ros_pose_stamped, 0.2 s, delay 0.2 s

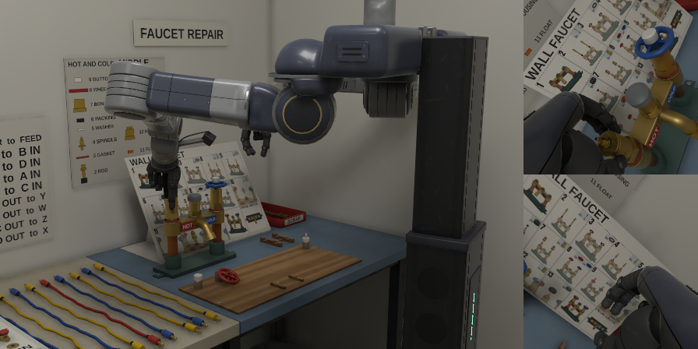R 490 -305 1092, 0 0 -100, 99 -13 0, 28, tips 15 25 124, 23 68 125, 6 68 125, -10 40 66, -21 39 59. L 558 -7 1002, 0 1 -100, -67 74 0, 23, tips 16 -28 124, 24 -66 125, 6 -66 125, -10 -43 56, -22 -42 51. Base. Camera -394 1159 1380, 50 -84 -20, -86 -51 0
right_pose: {position: {x: 0.4902, y: -0.3045, z: 1.0918}, orientation: {x: -0.753, y: -0.658, z: -0.001, w: 0.001}}
right_gripper: {position: 0.0281}
right_thumb: {thumb_x: 0.0150, thumb_y: 0.0250, thumb_z: 0.1243}
right_index: {index_x: 0.0234, index_y: 0.0681, index_z: 0.1250}
right_middle: {middle_x: 0.0059, middle_y: 0.0681, middle_z: 0.1254}
right_ring: {ring_x: -0.0101, ring_y: 0.0404, ring_z: 0.0661}
right_little: {little_x: -0.0212, little_y: 0.0395, little_z: 0.0591}
left_pose: {position: {x: 0.5584, y: -0.0071, z: 1.0022}, orientation: {x: -0.362, y: 0.932, z: 0.003, w: 0.002}}
left_gripper: {position: 0.0234}
left_thumb: {thumb_x: 0.0156, thumb_y: -0.0276, thumb_z: 0.1241}
left_index: {index_x: 0.0241, index_y: -0.0660, index_z: 0.1253}
left_middle: {middle_x: 0.0065, middle_y: -0.0660, middle_z: 0.1251}
left_ring: {ring_x: -0.0102, ring_y: -0.0428, ring_z: 0.0555}
left_little: {little_x: -0.0221, little_y: -0.0422, little_z: 0.0506}
base: {forward: 0.0000, left: 0.0000, turn_left: 0.000}

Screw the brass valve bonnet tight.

right_pose: {position: {x: 0.4901, y: -0.3039, z: 1.0921}, orientation: {x: -0.753, y: -0.658, z: -0.001, w: 0.001}}
right_thumb: {thumb_x: 0.0152, thumb_y: 0.0251, thumb_z: 0.1243}
right_index: {index_x: 0.0234, index_y: 0.0682, index_z: 0.1250}
right_ring: {ring_x: -0.0101, ring_y: 0.0404, ring_z: 0.0655}
right_little: {little_x: -0.0217, little_y: 0.0395, little_z: 0.0584}
left_pose: {position: {x: 0.5590, y: -0.0075, z: 1.0029}, orientation: {x: -0.097, y: 0.995, z: 0.001, w: -0.001}}
left_gripper: {position: 0.0085}
left_thumb: {thumb_x: 0.0169, thumb_y: -0.0499, thumb_z: 0.1165}
left_index: {index_x: 0.0220, index_y: -0.0530, index_z: 0.1213}
left_middle: {middle_x: 0.0063, middle_y: -0.0562, middle_z: 0.1217}
left_ring: {ring_x: -0.0107, ring_y: -0.0424, ring_z: 0.0560}
left_little: {little_x: -0.0216, little_y: -0.0418, little_z: 0.0509}
